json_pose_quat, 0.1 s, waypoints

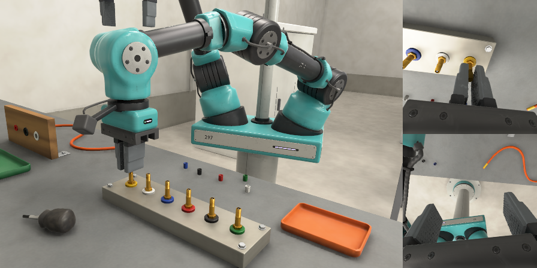R 607 -205 325, 0 0 -100, 0 -100 0, 94. L 790 -88 70, -1 0 -100, -29 -96 1, 9. Camera 1256 224 288, -90 -34 -28, -36 93 3
{"right": {"position": [0.607, -0.205, 0.325], "rotation": [0.000, 1.000, 0.000, 0.000], "gripper": 0.094}, "left": {"position": [0.790, -0.088, 0.070], "rotation": [0.002, 0.989, -0.149, -0.004], "gripper": 0.009}}

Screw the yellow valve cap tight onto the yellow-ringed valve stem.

{"left": {"position": [0.790, -0.088, 0.071], "rotation": [0.003, 0.987, -0.160, -0.005], "gripper": 0.007}}
